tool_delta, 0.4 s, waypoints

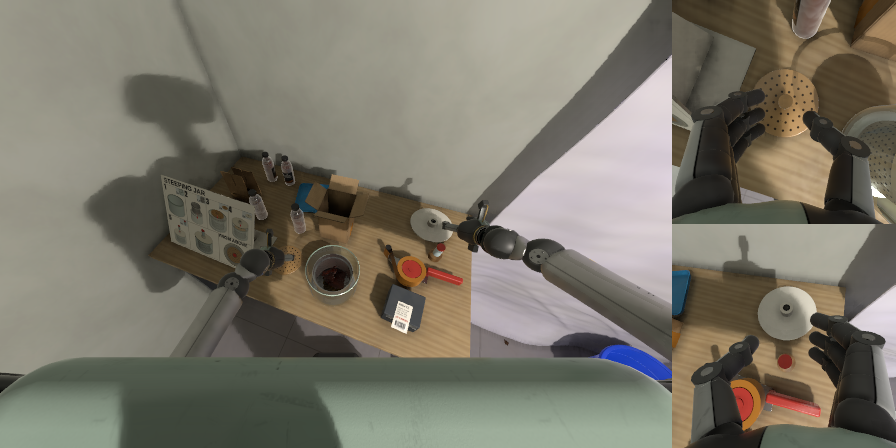R 420 634 447, 6 69 72, 100 1 -9, 59, tips 0 -39 145, 23 38 146, 0 37 147, -23 38 147. L -212 754 391, 4 84 53, 100 0 -8, 44, tips 0 32 145, 23 -30 147, 0 -30 147, -23 -30 147. Base. Head 0 54. Camera 850, 0 82 58, 100 0 0

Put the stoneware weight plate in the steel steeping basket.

R500500501500500500501t500500500i500500500m500500500r500500500 L495501554504465501499t500500500i500500500m500500500r500500500 B500500500
